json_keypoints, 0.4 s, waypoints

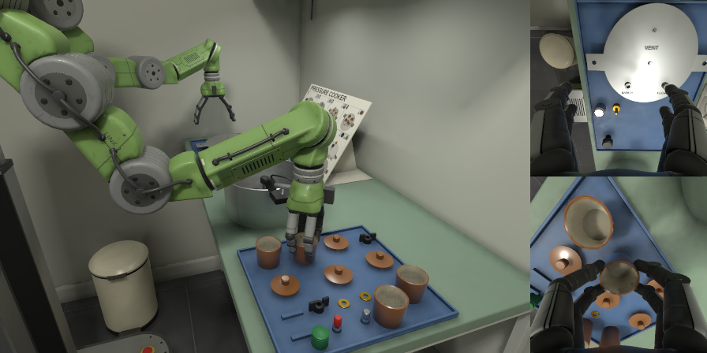R 555 -238 55, 0 -1 -100, 63 78 0, 38, tips 19 -26 146, 18 29 146, -18 26 146, -18 -24 146. L 503 531 146, 0 0 -100, 100 -2 0, 126, tips 18 74 146, 18 -74 147, -18 -73 147, -18 74 147. Base. Camera 298 -759 465, 28 87 -41, 95 -31 -1
{"right": {"points": [554.3, -237.6, 175.2, 536.2, -260.9, 55.2, 573.1, -215.5, 55.1], "thumb": [19.0, -25.9, 146.5], "index": [18.4, 28.6, 146.0], "middle": [-18.4, 26.3, 146.2], "ring": [-18.4, -24.4, 145.9]}, "left": {"points": [503.1, 531.6, 265.6, 575.8, 530.0, 145.4, 429.7, 532.3, 145.8], "thumb": [18.5, 74.0, 146.5], "index": [18.4, -73.5, 146.9], "middle": [-18.4, -73.5, 146.9], "ring": [-18.4, 73.6, 146.8]}, "base": [0.0, 0.0, 0.000]}

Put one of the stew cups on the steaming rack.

{"right": {"points": [553.8, -237.6, 196.8, 540.4, -255.2, 76.9, 568.0, -221.2, 76.8], "thumb": [18.5, -9.8, 141.1], "index": [18.4, 4.6, 138.6], "middle": [-18.4, 2.7, 138.5], "ring": [-18.4, -2.6, 138.3]}, "left": {"points": [503.0, 531.7, 265.5, 575.7, 530.1, 145.3, 429.6, 532.4, 145.7], "thumb": [18.5, 74.0, 146.4], "index": [18.4, -74.4, 146.6], "middle": [-18.4, -73.9, 146.8], "ring": [-18.4, 73.8, 146.7]}, "base": [0.1, 0.1, 0.000]}
